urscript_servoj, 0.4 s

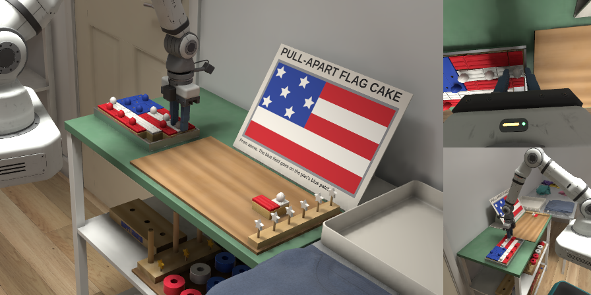R joints -17 47 109 0 24 4, 540 149 49, -1 0 -100, 23 -97 0, 34. Torso joints 583. Base. Camera -118 -1354 803, 42 79 -45, 89 -44 5
servoj([-0.3002, 0.8280, 1.8987, 0.0002, 0.4205, 0.0704])
rq_move(177)
set_torso([0.583])
set_base([0.000, 0.000, 0.0000])

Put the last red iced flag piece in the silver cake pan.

servoj([-0.2522, 0.7462, 1.9242, 0.0022, 0.4771, 0.1079])
